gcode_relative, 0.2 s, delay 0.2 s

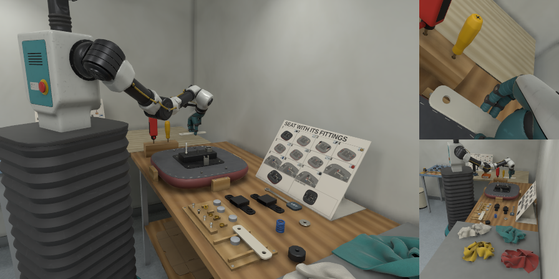R 645 -67 131, 0 0 -100, 50 86 0, 29, tips 15 24 124, 24 67 125, 6 68 125, -10 42 56, -22 42 51. Base. Camera -525 -902 473, 82 51 -26, 53 -85 2

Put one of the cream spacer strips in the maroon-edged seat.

G91 G1 X-8.7 Y0.9 Z-8.0 A0.0 B0.0 C0.0 S13.8
